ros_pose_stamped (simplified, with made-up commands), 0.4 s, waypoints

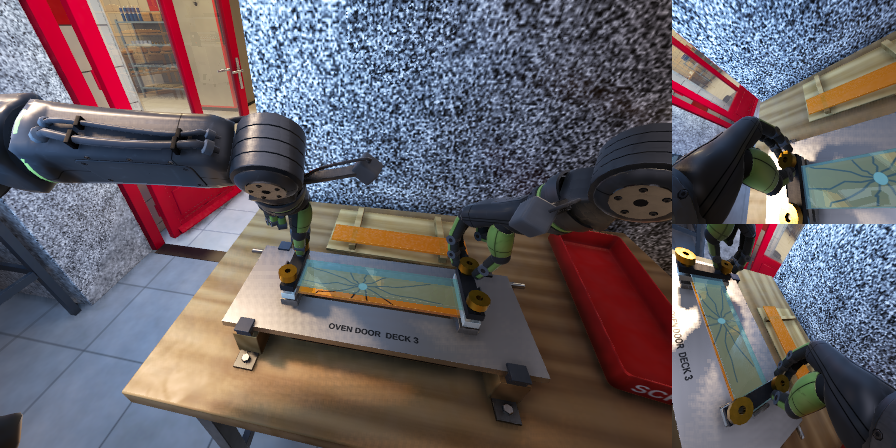R 440 -131 131, 1 0 -100, 81 58 0, 18, tips 16 30 124, 26 62 125, 7 64 125, -10 41 57, -21 41 52. L 440 140 131, 0 -1 -100, -95 -31 0, 17, tips 14 -30 124, 24 -63 125, 5 -62 124, -10 -42 56, -22 -41 52. Base. Camera 107 17 430, 79 15 -59, 18 -98 0
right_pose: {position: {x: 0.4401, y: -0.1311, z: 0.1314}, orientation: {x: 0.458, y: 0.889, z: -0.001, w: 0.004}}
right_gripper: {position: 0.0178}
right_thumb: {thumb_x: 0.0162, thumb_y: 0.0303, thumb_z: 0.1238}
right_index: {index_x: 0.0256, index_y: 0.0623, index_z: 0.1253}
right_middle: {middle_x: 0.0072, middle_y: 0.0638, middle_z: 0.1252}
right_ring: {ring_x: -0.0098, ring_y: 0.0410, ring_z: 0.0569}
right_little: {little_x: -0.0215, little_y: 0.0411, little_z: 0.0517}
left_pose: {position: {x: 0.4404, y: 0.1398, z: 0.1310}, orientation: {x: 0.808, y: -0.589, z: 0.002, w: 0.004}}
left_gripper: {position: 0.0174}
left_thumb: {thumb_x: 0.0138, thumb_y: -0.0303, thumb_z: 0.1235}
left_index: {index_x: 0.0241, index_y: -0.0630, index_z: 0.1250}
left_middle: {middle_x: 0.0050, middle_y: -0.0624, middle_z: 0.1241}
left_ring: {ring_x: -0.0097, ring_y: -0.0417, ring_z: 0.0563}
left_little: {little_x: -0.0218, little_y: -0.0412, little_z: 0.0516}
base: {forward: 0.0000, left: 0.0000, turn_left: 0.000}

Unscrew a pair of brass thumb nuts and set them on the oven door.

right_pose: {position: {x: 0.4414, y: -0.1328, z: 0.1329}, orientation: {x: 0.105, y: 0.994, z: 0.001, w: 0.000}}
right_gripper: {position: 0.0033}
right_thumb: {thumb_x: 0.0187, thumb_y: 0.0616, thumb_z: 0.1100}
right_index: {index_x: 0.0215, index_y: 0.0450, index_z: 0.1186}
right_middle: {middle_x: 0.0059, middle_y: 0.0472, middle_z: 0.1178}
right_ring: {ring_x: -0.0102, ring_y: 0.0423, ring_z: 0.0562}
right_little: {little_x: -0.0213, little_y: 0.0414, little_z: 0.0507}
left_pose: {position: {x: 0.4419, y: 0.1397, z: 0.1309}, orientation: {x: 0.968, y: -0.252, z: -0.004, w: -0.001}}
left_gripper: {position: 0.0025}
left_thumb: {thumb_x: 0.0199, thumb_y: -0.0619, thumb_z: 0.1100}
left_index: {index_x: 0.0214, index_y: -0.0477, index_z: 0.1195}
left_middle: {middle_x: 0.0055, middle_y: -0.0499, middle_z: 0.1186}
left_ring: {ring_x: -0.0107, ring_y: -0.0435, ring_z: 0.0555}
left_little: {little_x: -0.0216, little_y: -0.0417, little_z: 0.0512}
